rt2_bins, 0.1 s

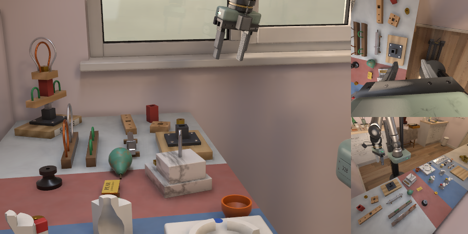R 324 -321 1038, 17 -17 -97, -96 -25 -12, 62. Base. Camera 633 744 1170, -15 -95 -27, -99 15 -1

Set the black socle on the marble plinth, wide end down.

0 142 135 123 124 127 132 110 128 128 128
